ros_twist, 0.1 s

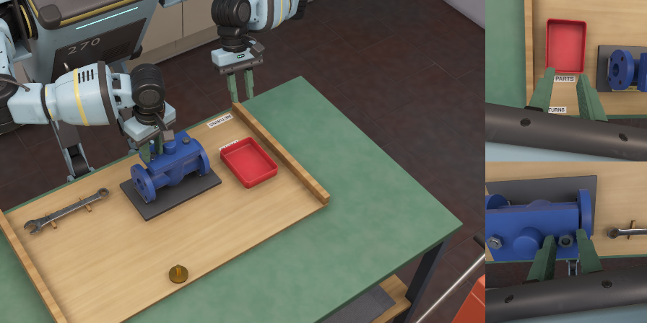R 532 -85 166, 0 0 -100, 19 -98 0, 27. L 519 174 209, 39 -6 -92, -17 -99 -1, 30. Base. Camera 1468 -558 1341, -52 41 -75, 57 82 5

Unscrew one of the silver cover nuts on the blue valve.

right_twist: {linear: {x: 0.004, y: 0.000, z: -0.002}, angular: {x: -0.02, y: 0.02, z: -1.99}}
right_gripper: {position: 0.027}
left_twist: {linear: {x: 0.000, y: 0.000, z: 0.000}, angular: {x: 0.00, y: 0.00, z: 0.00}}
left_gripper: {position: 0.030}
cmd_vel: {linear: {x: 0.000, y: 0.000}, angular: {z: 0.00}}
